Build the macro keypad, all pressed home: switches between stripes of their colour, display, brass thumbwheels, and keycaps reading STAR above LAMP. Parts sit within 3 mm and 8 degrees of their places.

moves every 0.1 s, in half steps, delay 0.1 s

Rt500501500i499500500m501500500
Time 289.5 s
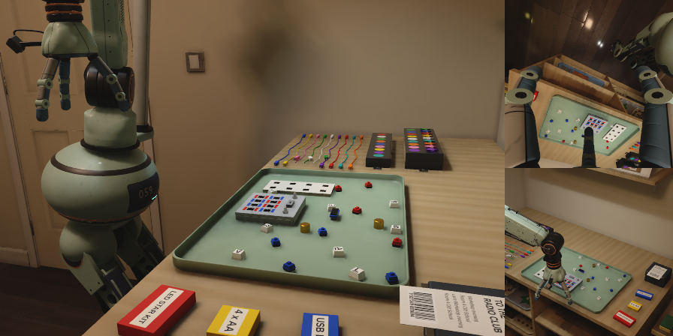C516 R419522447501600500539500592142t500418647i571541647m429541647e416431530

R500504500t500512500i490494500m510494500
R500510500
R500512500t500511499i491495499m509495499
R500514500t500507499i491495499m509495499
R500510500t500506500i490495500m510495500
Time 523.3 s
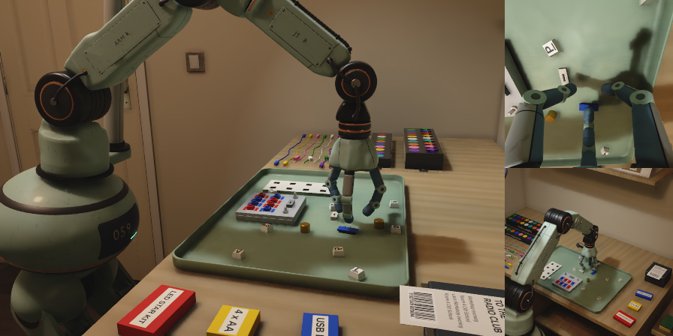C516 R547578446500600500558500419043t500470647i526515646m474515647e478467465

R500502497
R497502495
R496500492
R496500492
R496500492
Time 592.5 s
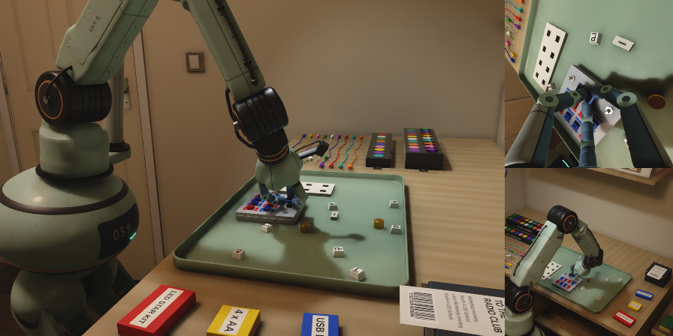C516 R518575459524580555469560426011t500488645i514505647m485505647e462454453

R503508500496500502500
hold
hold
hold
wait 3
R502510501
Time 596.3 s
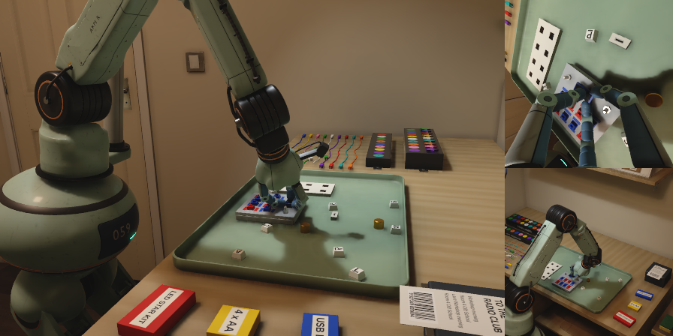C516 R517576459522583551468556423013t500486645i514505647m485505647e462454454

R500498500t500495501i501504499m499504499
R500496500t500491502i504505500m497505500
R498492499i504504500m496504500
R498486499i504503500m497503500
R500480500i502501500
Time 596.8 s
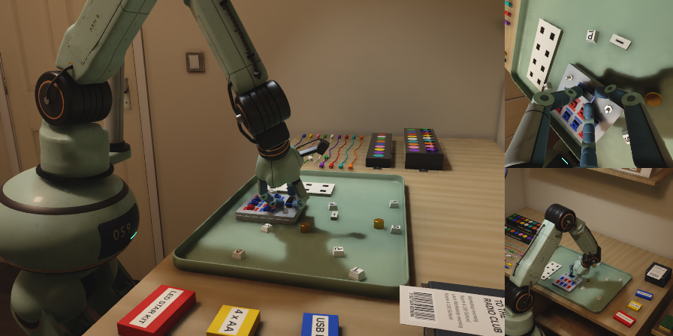C516 R517575459522584550468555423024t500480647i517510647m482510647e461452455

R500478500
R500478497499500502500t500499500
R505486484492500504500
R514498467484500507500
R521514442469500513500
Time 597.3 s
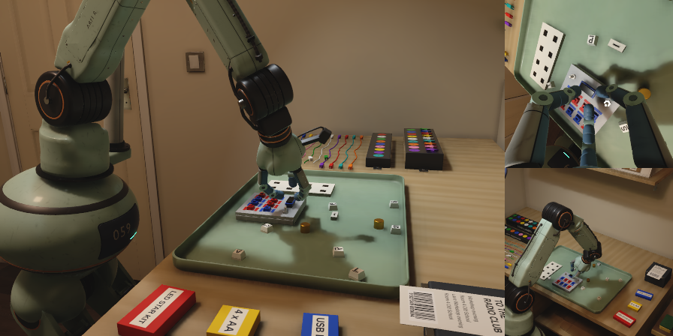C516 R518570456520586546467551420027t500478647i518511646m481511646e458449457

R529526423454500519500
R528526435448500522500
R521522455447500521500
R512510479460500514500
R505502494475500508500
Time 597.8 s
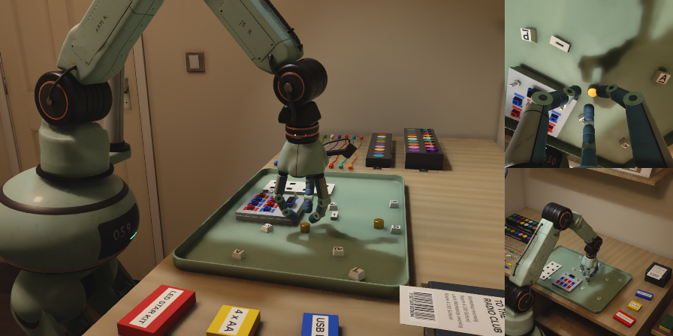C516 R524576440503600508462509408027t500478647i519511646m481511646e464453460

R500502500486500504500
hold
hold
R500500500
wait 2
R497510500
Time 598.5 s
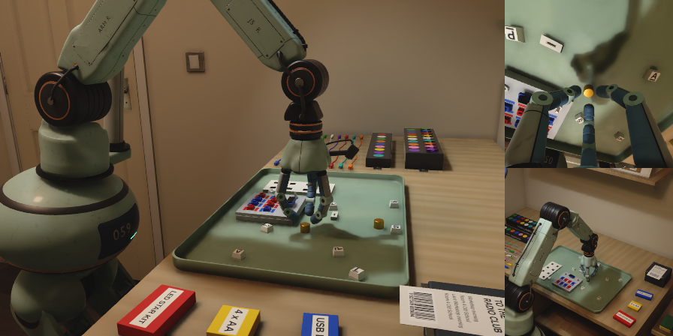C516 R524576440500600500462500408027t500478647i519511646m481511646e465453462

R493520499502500501500
R494522501
R497520500
R500514500
R501510498t500506500i496498500m504498500
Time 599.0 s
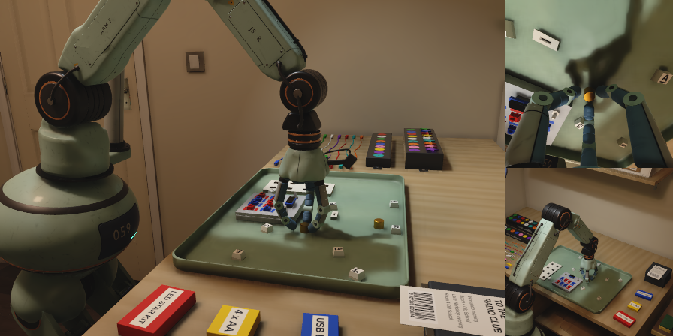C516 R523581440500600501462500408027t500478647i519511646m481511646e467455462

hold
Rt500506500i496498500m504498500
Rt500506500i496498500m504497500
Rt500506499i496497500m504497500
Rt500501499i500499500m504497500
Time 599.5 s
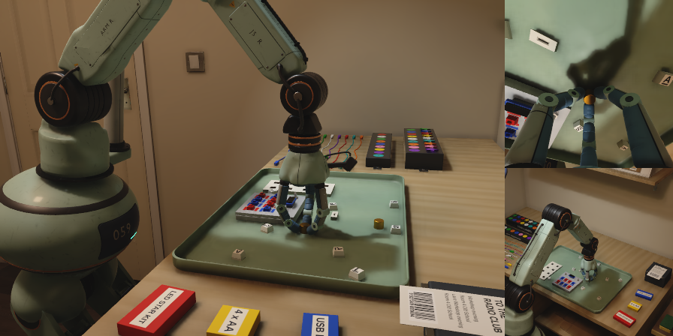C516 R523582440500600500462500408016t500485647i515509647m486509647e468456461

Rt500504498i497497498m503498498
Rt500507497i492495496m507496496
Rt500510496i489494494m509495495
Rt500508496i491495495m507496496
Rt500507497
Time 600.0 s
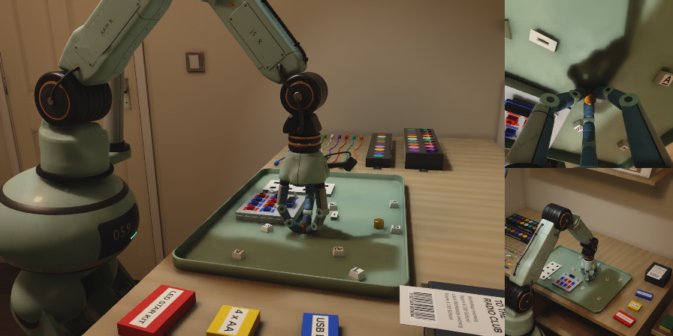C516 R523582440500600500462500408014t500487647i514509647m487508647e467456461

Ri493494496
hold
R500494500
R499484502
R499464502
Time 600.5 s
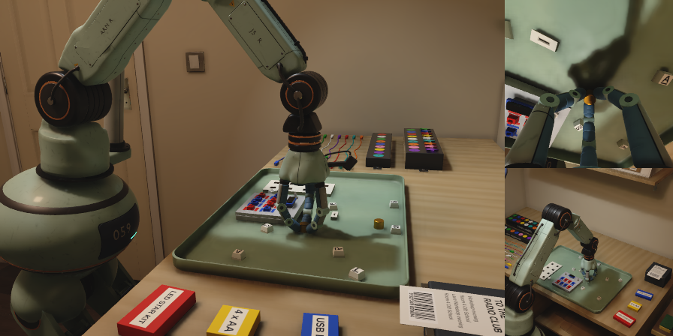C516 R523581440500600500462500408014t500486647i514509646m487508646e467456461

R499448502500504500500
R494454508500516500500
R489470517500530500500
R482486529499548502500
R476496539499564502500
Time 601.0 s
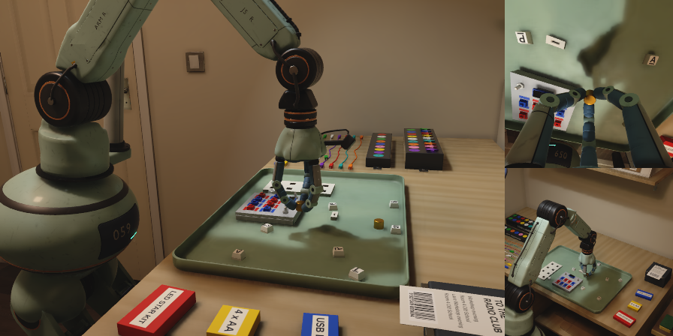C516 R521571442500600500447500415014t500486647i514509646m487508646e462450464

R474500541500568500500
R477500535500562500500t500508496i491493495m509495495
R483500524500544500500t500509496i490493495m510495495
R490500515502528501500i489492494
R496500507502514501500t500509495
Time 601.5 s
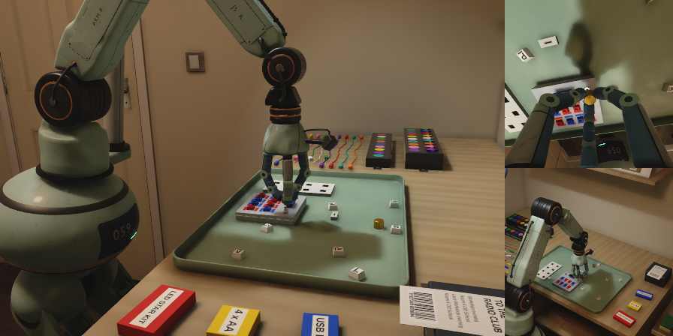C516 R515570451500600500411500454014t500486647i514508646m487508646e458445468

Rm510494495
R500500500
hold
hold
R500506503498500499500
R502512504
